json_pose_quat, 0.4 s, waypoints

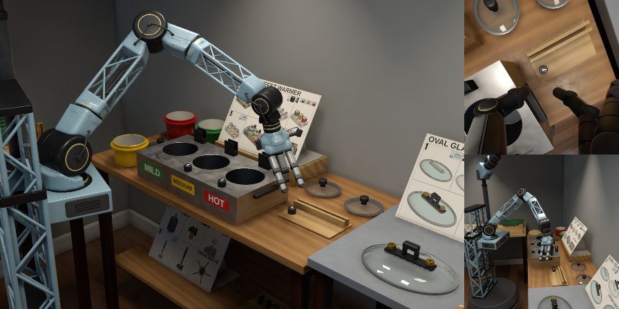R 744 -218 150, 19 -8 -98, -22 -98 4, 43, tips 0 -34 176, 30 125 157, 0 32 178, -30 125 157. Base. Camera -287 -1910 1066, 41 82 -39, 90 -44 0
{"arm": {"position": [0.744, -0.218, 0.150], "rotation": [0.032, 0.989, -0.106, 0.097], "gripper": 0.043, "thumb": [0.000, -0.034, 0.176], "index": [0.030, 0.125, 0.157], "middle": [0.000, 0.032, 0.178], "ring": [-0.030, 0.125, 0.157]}, "base": [0.000, 0.000, 0.000]}

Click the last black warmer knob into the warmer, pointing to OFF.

{"arm": {"position": [0.779, -0.237, 0.088], "rotation": [0.039, 0.982, -0.152, 0.100]}}
